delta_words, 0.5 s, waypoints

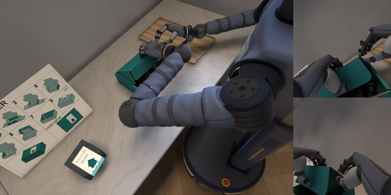R -24 654 748, -81 36 -46, -56 -69 45, 12, tips 15 25 123, 21 52 125, 6 53 125, -12 54 120, -27 58 108. L -68 660 658, -39 87 30, 69 49 -53, 48, tips 14 -14 124, 20 -76 125, 4 -77 125, -12 -76 122, -27 -75 110. Base. Camera 811, -11 84 53, 99 13 0

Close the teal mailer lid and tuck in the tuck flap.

R right 55 up 46 away 38 tipaway 0 open 46t500485501i500531500m498530500r499529501l499527500 L right 8 down 25 near 7 tipaway 7 tipleft 9 close 15t501493499i500504500m500502500r500502499l499502500 B500500500
